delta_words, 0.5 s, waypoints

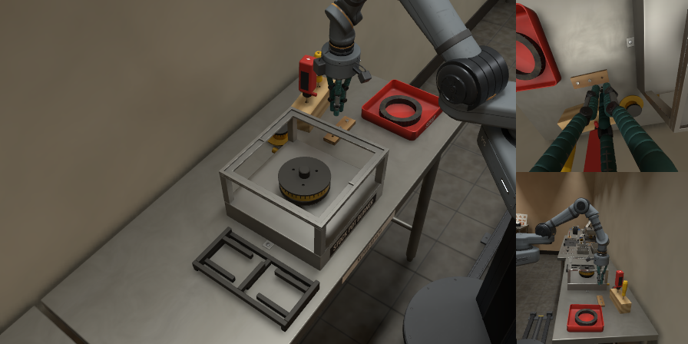R 158 962 1162, -2 100 1, -15 1 -99, 10. Base. Camera 1087, -5 72 69, 100 7 0

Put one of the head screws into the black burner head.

R left 27 up 88 near 93 tipaway 0 close 9 B500500500
